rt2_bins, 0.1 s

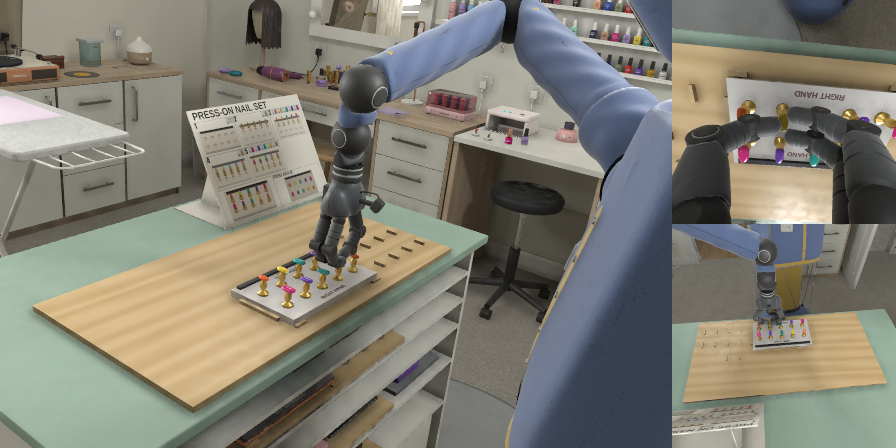R 613 -252 867, 0 0 -100, 12 99 0, 5, tips 0 -15 159, 15 13 161, -15 12 160. Base. Camera 88 861 1443, 40 -83 -37, -88 -47 9

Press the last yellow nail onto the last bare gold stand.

0 128 128 127 128 128 128 255 128 128 128 128 128 128 128 128 128 128 128 128
